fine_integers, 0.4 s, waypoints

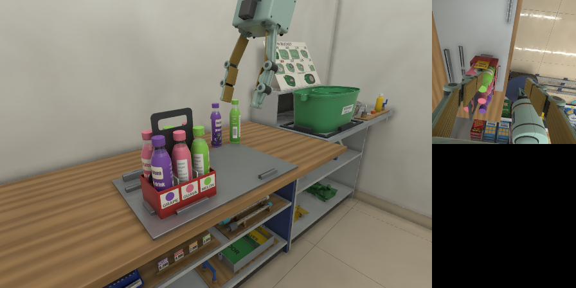R 294 -725 290, 1 32 -95, -100 1 -1, 100. Camera -124 -317 383, 74 -57 -35, -62 -79 -3
29439,-72527,29006,-20355,20417,3212,9951

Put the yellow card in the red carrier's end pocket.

23986,-73266,32385,-20317,20305,3609,9950
